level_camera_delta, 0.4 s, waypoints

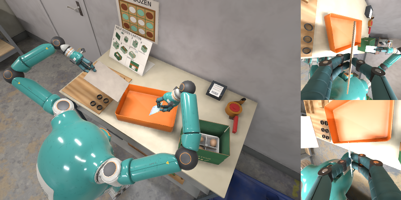R 51 803 502, -48 87 12, 81 50 -31, 0, tips 0 -7 145, 12 6 146, -12 6 146. L -352 745 730, 71 65 -27, 61 -76 -22, 0, tips 0 9 145, 12 -7 146, -12 -8 146. Base. Camera 1117, 0 83 56, 100 1 0

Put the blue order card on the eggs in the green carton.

R500500500t500512494i500495498m500494498 L500500500t500488494i500504499m500503499 B519430513
